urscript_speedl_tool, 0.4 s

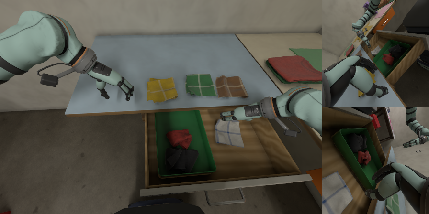R 272 427 254, -5 93 37, -100 -3 -4, 28, tips 12 19 104, 18 60 105, 3 60 105. L -127 318 262, 0 100 0, -100 0 1, 51, tips 13 -8 104, 17 -71 105, 4 -71 105. Base. Head -5 38. Camera 567, 2 82 58, 100 -2 0

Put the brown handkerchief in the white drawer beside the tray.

speedl(in_tool([-0.065, -0.047, -0.086, -0.07, 0.03, 0.04]), a=5) # right
rq_move(163) # right
set_thumb([0.000, -0.003, 0.000]) # right
set_index([0.000, 0.003, 0.000]) # right
set_middle([0.000, 0.000, 0.000]) # right
speedl(in_tool([0.000, 0.000, 0.000, 0.00, 0.00, 0.00]), a=5) # left
rq_move(94) # left
set_thumb([0.000, 0.000, 0.000]) # left
set_index([0.000, 0.000, 0.000]) # left
set_middle([0.000, 0.000, 0.000]) # left
set_base([0.000, 0.000, 0.000])
set_head([0.00, 0.00])
